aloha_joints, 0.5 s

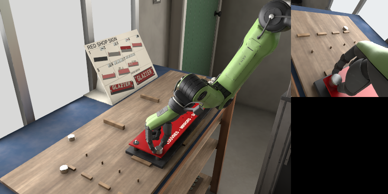R joints 7 22 117 -94 47, 489 -304 68, 6 7 -100, 75 -67 0, 1, tips 3 35 123, 26 58 126, 7 44 70, -10 42 62. Torso joints 739. Base. Camera 982 126 579, -63 -63 -45, -71 71 1
[0.118, 0.388, 2.050, -1.636, 0.819, 0.01, 0.003, 0.035, 0.123, 0.026, 0.058, 0.126, 0.007, 0.044, 0.070, -0.010, 0.042, 0.062, 0.739, 0.000, 0.000, 0.000]

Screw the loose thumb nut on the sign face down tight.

[0.119, 0.386, 2.051, -1.640, 0.818, 0.00, 0.016, 0.044, 0.120, 0.018, 0.048, 0.121, 0.007, 0.044, 0.069, -0.010, 0.042, 0.062, 0.739, 0.000, 0.000, -0.001]
